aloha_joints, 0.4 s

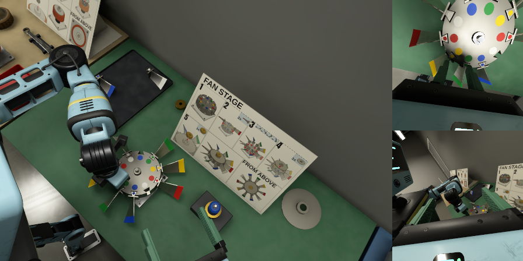R joints 67 46 -4 115 -53 72 -10, 418 -198 1266, 6 100 -7, 95 -8 -31, 110. L joints 106 22 -86 123 -94 95 124, 341 42 966, 0 0 -100, 39 -92 0, 40. Torso joints 446. Base. Camera 369 -263 1828, 29 35 -89, 86 -49 9
[1.846, 0.387, -1.492, 2.154, -1.636, 1.657, 2.165, 0.37, 1.161, 0.795, -0.062, 2.000, -0.931, 1.257, -0.172, 1.00, 0.446, 0.000, 0.000, 0.000]

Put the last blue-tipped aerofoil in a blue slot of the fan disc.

[1.845, 0.707, -1.467, 2.241, -1.613, 1.646, 2.204, 0.37, 1.163, 0.795, -0.063, 2.000, -0.932, 1.256, -0.170, 1.00, 0.445, 0.000, 0.000, 0.000]
